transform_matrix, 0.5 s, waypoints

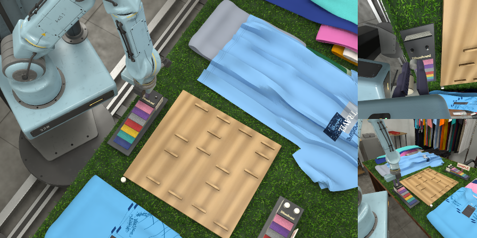R 254 281 851, 1 0 -100, 89 46 1, 15. Base. Camera 849 3 2179, -32 22 -92, 52 85 2
matrix: -0.455 0.890 0.007 0.254 0.890 0.455 0.004 0.281 0.000 0.008 -1.000 0.851; gripper: 0.015
base: 0.000 0.000 0.000

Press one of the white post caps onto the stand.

matrix: -0.456 0.890 0.008 0.246 0.890 0.456 0.004 0.298 -0.001 0.009 -1.000 0.838; gripper: 0.000
